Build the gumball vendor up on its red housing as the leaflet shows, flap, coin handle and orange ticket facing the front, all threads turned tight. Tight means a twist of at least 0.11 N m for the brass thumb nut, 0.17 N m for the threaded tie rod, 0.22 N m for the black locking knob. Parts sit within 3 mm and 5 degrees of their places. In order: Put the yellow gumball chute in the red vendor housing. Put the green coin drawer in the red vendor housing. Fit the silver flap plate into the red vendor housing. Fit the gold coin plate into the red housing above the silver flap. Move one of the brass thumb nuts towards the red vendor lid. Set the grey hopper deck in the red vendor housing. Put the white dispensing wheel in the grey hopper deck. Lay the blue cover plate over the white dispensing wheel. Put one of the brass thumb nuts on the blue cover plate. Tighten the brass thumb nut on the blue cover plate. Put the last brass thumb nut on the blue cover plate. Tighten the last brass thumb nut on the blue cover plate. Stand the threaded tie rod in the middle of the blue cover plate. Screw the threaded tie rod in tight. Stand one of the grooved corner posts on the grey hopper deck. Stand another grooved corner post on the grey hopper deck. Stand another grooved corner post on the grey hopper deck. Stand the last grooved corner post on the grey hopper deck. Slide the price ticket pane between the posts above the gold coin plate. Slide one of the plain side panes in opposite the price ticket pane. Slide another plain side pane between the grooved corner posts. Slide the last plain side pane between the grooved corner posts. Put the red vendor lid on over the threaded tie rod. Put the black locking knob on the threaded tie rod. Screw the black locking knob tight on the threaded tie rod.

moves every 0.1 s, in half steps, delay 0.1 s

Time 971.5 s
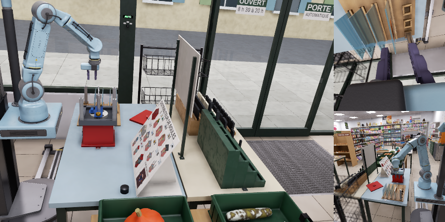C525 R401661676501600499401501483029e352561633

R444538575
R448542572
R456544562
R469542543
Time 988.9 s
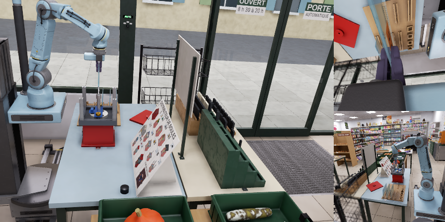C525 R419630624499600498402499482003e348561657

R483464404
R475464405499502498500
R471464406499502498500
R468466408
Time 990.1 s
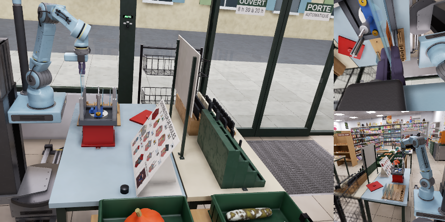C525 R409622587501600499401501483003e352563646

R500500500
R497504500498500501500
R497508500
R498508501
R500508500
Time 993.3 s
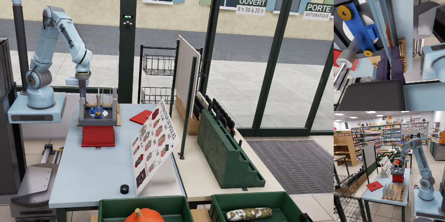C525 R409652587500600498402500482005e360567643

hold
hold
R501492502
R504478502
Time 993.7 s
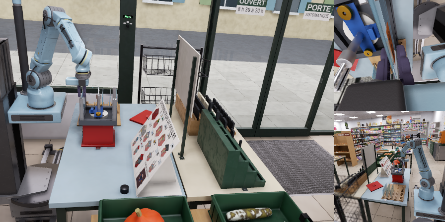C525 R409652587500600498402500482012e360566643

R506456500
R503430500
R506424519
R513442552
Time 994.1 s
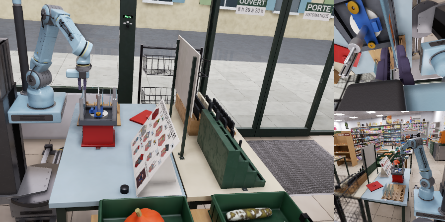C525 R410638588500600498402500483012e356565646

R521476579
R523512591
R526534594502500499504
R526540594
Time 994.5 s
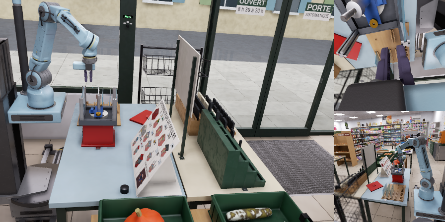C525 R415639607501600498402500483013e351562653

R526542597
R525542595
R526542594502500499500
R525540592
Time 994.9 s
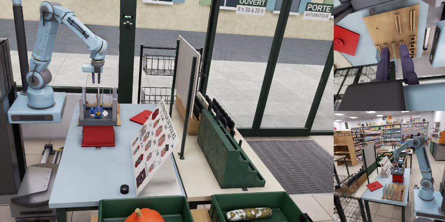C525 R420647625501600499402501483016e352562656

R526542594500500497500
R525542595
R525542595
R526542594
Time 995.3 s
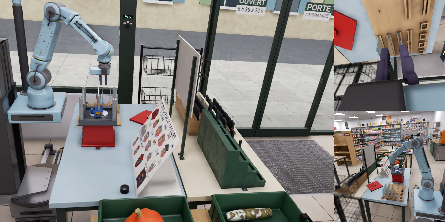C525 R426657649503600499402502483016e357563663

R525540592502500499500
R525540592
R525542592
R526542594
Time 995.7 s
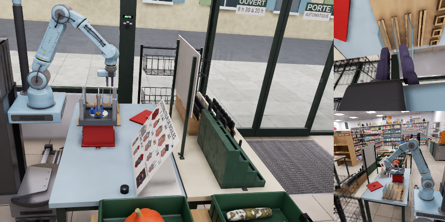C525 R432666669503600499402503483016e365567670

R525542590500500497500
R520546578
R515546553
R507538523
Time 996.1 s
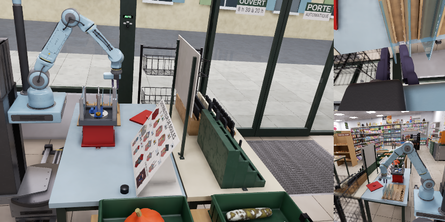C525 R436675685504600499402504483016e371571677

R501526504
hold
R500502500
hold
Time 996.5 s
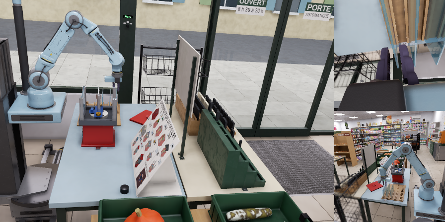C525 R437680686504600499402504483016e375573679

hold
R500512500501498502500
R502526499
R502538499
R500538500
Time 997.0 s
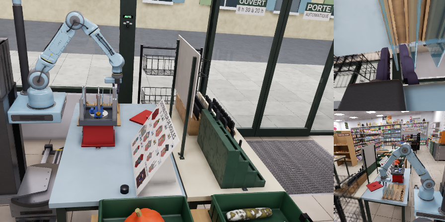C525 R437684686504600500402504482016e378575679

R497530500
R497518500
R497508500
hold
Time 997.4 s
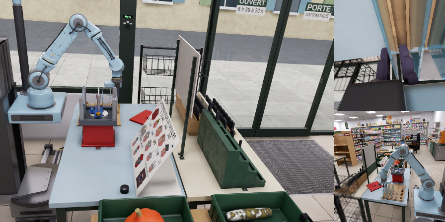C525 R437689686504600500402504482016e381577680

hold
R500498500500500500484
hold
R500500500
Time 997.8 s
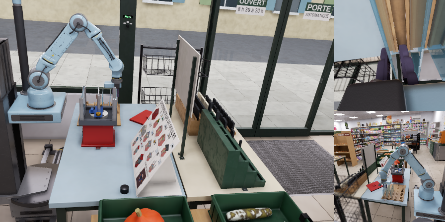C525 R436689686504600500402504482008e381577680

hold
hold
hold
R500482500
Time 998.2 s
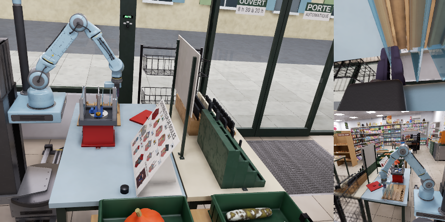C525 R436689686504600500402503482003e381577680

R500460500
R500432500
R501410502
R500396500
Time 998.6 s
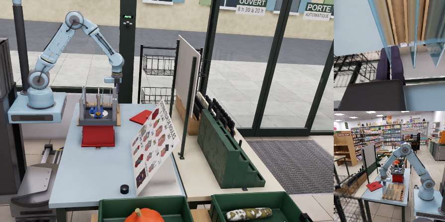C525 R436675686504600500402504482003e372572678

R500394500
R500392500
R500392500
R502390499
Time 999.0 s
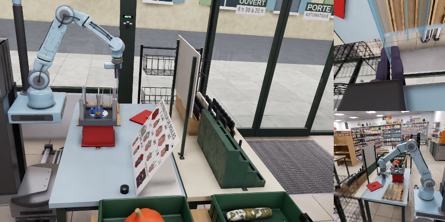C525 R436652686504600500402504482003e361566675

R500392497
R502394485
R504402468
R508414442
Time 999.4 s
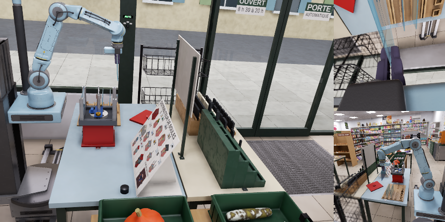C525 R437629682504600500402504482003e355563672

R510434423
R514460406
R516478396500500503500
R515490392
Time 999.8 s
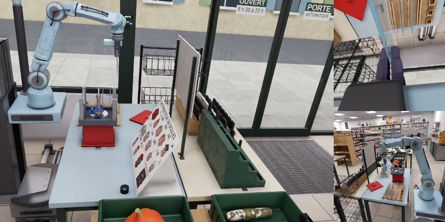C525 R439619666503600500402503482003e355563668

R513496390
R513498390
R513498393
R515498392498500501500
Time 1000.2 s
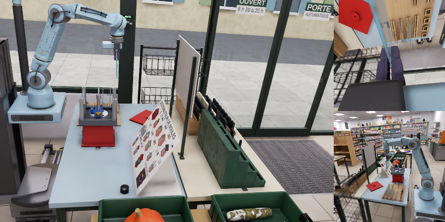C525 R441618642502600500402502482003e360565663

R515496392
R515496392
R513496390
R513496390
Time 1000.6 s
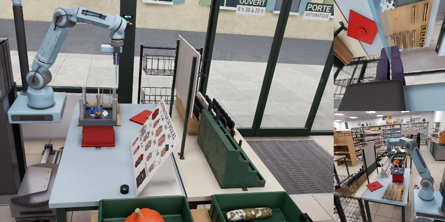C525 R445617616501600499402501482003e371570652

R513500393500500503500
R512510407
R511520424
R506528455
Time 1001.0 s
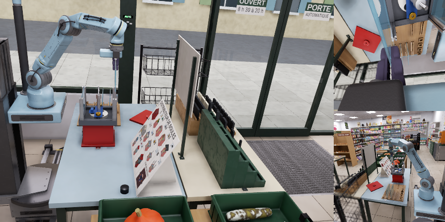C525 R447619595500600500402499482003e381578641

R501530486
R500518500
hold
hold
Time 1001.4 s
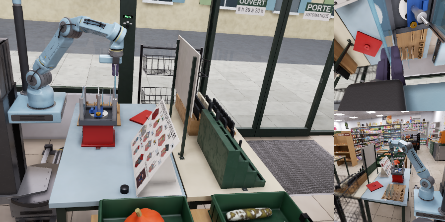C525 R448623593500600499402500482003e381579640

hold
R498500501
R498502501499502498500
R498502501497504500500
R498506501
R500510500
